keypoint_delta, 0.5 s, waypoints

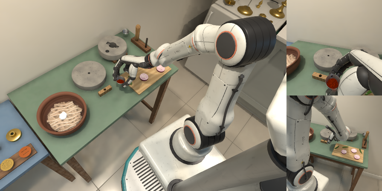R -33 794 585, -37 87 -33, -66 0 75, 36, tips 21 35 176, 34 91 178, 9 93 178, -14 58 86, -30 57 78. Base. Camera 886, 9 84 53, 99 -11 0

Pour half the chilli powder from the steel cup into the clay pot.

R498495499491499510510499488t501505499i499496499m500499500r500501498l500500499 B500500500
